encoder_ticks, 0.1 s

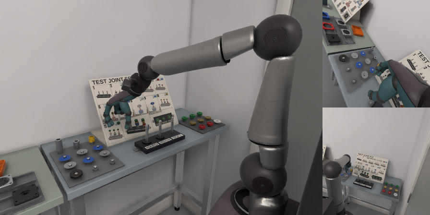R joints -16 5 -5 101 10 38 -15, 523 120 131, 0 0 -100, 94 34 0, 50, tips 15 14 124, 24 79 125, 6 79 125, -10 41 66, -22 39 59. Torso joints 487. Base. Camera -28 547 428, 61 -73 -32, -76 -64 3
1871,2104,1988,3197,2159,2479,1878,50,15,14,124,24,79,125,6,79,125,-10,41,66,-22,39,59,487,0,0,2048

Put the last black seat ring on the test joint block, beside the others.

1818,2153,2029,3144,2135,2478,1916,51,15,13,124,24,80,125,6,80,125,-10,41,65,-22,40,59,487,0,0,2048
